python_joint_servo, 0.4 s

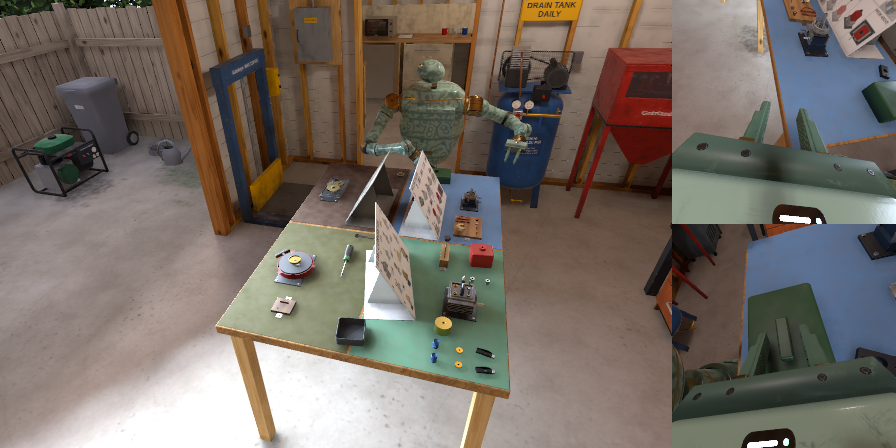R joints 40 29 -57 118 -132 69 -45, 363 44 64, 0 80 -60, 100 0 1, 43. L joints -50 40 60 128 -102 60 -52, 324 465 129, 76 -28 -58, -35 -94 0, 38. Torso joints 332. Base. Camera 2567 91 1150, -79 -24 -56, -26 97 -5
right.servo_j([0.704, 0.509, -0.999, 2.060, -2.304, 1.204, -0.789])
right.gripper.move(0.043)
left.servo_j([-0.877, 0.695, 1.039, 2.236, -1.772, 1.052, -0.909])
left.gripper.move(0.038)
torso.move(0.332)
base.move(0.000, 0.000, 0.000)

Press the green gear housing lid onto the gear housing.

right.servo_j([0.706, 0.508, -0.999, 2.060, -2.303, 1.205, -0.789])
right.gripper.move(0.007)
